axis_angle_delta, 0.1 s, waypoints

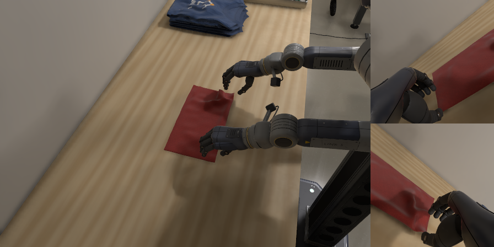R 375 -137 47, 30 0 -95, 95 1 30, 37, tips 15 21 125, 21 73 125, 4 73 125, -13 72 122, -28 76 109. L 372 147 49, 30 0 -95, -95 -1 -30, 38, tips 15 -21 125, 21 -73 125, 4 -73 125, -13 -73 122, -28 -76 109. Base. Camera 280 662 778, 22 -61 -76, -95 -31 -3

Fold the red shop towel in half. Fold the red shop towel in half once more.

right position: 2.0 -0.5 3.2; rotation: -0.09 0.85 0.52 10.5; gripper: 4.0; thumb: 0.0 -0.2 0.0; index: 0.0 0.1 0.0; middle: 0.0 0.1 0.0; ring: 0.0 0.2 0.0; little: 0.0 0.1 0.0
left position: 0.7 0.5 3.1; rotation: 0.10 0.82 -0.56 10.5; gripper: 4.0; thumb: 0.0 0.1 0.0; index: 0.0 -0.1 0.0; middle: 0.0 -0.1 0.0; ring: 0.0 -0.1 0.0; little: 0.0 -0.1 0.0
base: 0.0 0.0 0.0
